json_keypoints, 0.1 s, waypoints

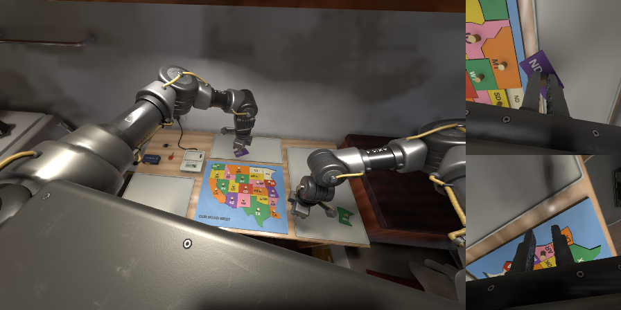R 350 -171 84, 0 -1 -100, -99 14 0, 24. L 571 102 84, 0 0 -100, 99 -12 0, 10. Base. Camera 119 20 729, 53 15 -83, 27 -96 0
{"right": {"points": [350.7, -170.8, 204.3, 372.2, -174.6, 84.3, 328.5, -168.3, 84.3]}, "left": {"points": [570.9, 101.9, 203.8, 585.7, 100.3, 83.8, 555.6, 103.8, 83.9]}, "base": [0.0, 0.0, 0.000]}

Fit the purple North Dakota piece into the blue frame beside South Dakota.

{"right": {"points": [379.8, -304.9, 203.5, 401.4, -308.8, 83.5, 357.7, -302.8, 83.5]}, "left": {"points": [530.2, 24.5, 191.9, 538.6, 19.4, 71.9, 520.6, 29.1, 72.0]}, "base": [-0.1, 0.0, 0.000]}
